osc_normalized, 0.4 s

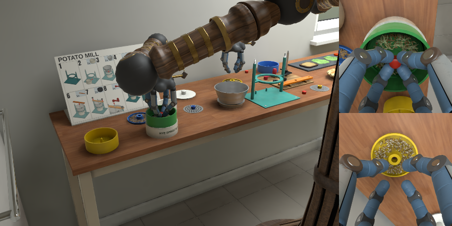R 695 -364 86, 0 0 -100, 0 100 0, 39, tips 0 -29 179, 29 0 179, 0 29 179, -29 0 179. L 563 299 88, 0 0 -100, -92 -39 0, 15, tips 0 17 178, 18 0 179, 0 -18 179, -17 0 179. Base. Camera -348 1081 642, 67 -61 -42, -69 -73 -4

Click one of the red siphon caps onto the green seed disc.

[0.002, 0.001, -0.001, 0.000, 0.000, 0.000, 0.60, 0.000, 0.000, 0.000, 0.000, 0.000, 0.000, 0.000, 0.000, 0.000, 0.000, 0.000, 0.000, 0.001, 0.001, 0.016, 0.000, 0.000, 0.000, 0.79, 0.000, 0.029, 0.000, 0.029, 0.000, 0.000, 0.000, -0.024, 0.000, -0.023, 0.000, 0.000, 0.000, 0.000, 0.000]
